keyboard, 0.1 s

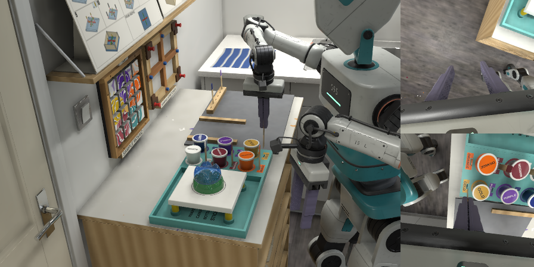R 176 795 1495, 2 100 9, -96 -1 30, 1. L 207 776 970, -10 100 -2, -17 0 98, 64. Base. Camera 953, -3 48 88, 100 6 0

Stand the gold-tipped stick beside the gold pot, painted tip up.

R> f7 x1
